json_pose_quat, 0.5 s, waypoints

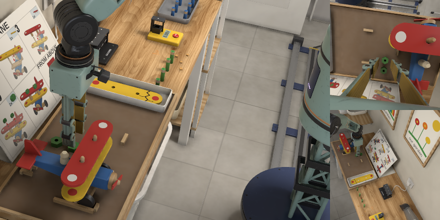R 756 560 87, 1 -1 -100, 3 100 -1, 46. Camera 352 1591 1076, 13 -77 -63, -96 -25 12
{"arm": {"position": [0.756, 0.560, 0.087], "rotation": [0.003, 0.013, 1.000, -0.006], "gripper": 0.046}}

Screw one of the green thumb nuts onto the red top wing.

{"arm": {"position": [0.756, 0.560, 0.049], "rotation": [0.000, 0.014, 1.000, 0.001]}}
